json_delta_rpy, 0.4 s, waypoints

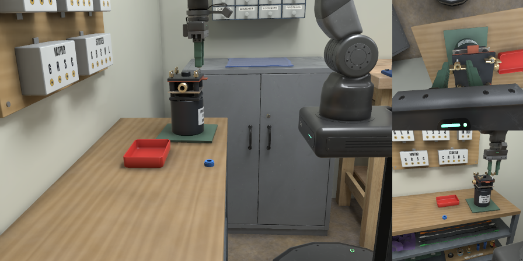R 493 -43 220, 0 1 -100, 10 100 1, 31. Camera 439 1136 370, 6 -95 -30, -100 -5 -3

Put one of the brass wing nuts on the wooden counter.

{"arm": {"position": {"x": 2.9, "y": 41.6, "z": 25.5}, "rotation": {"roll": -0.3, "pitch": 0.3, "yaw": 0.1}, "grip": 0.24}}
